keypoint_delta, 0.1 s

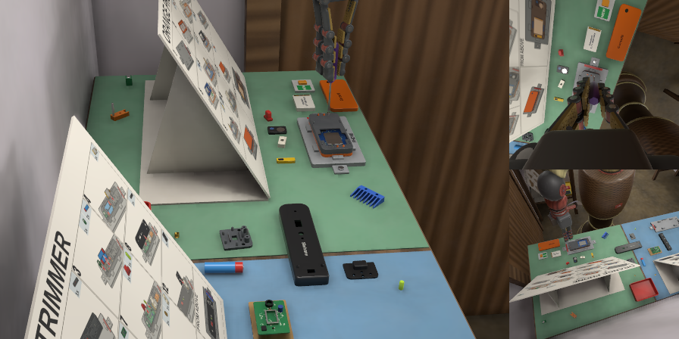R 141 497 1122, 0 100 0, 92 0 40, 14. Base. Camera 1418, 1 53 85, 100 -2 0

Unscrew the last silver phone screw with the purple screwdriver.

R500501500505499517492499482 B500500500
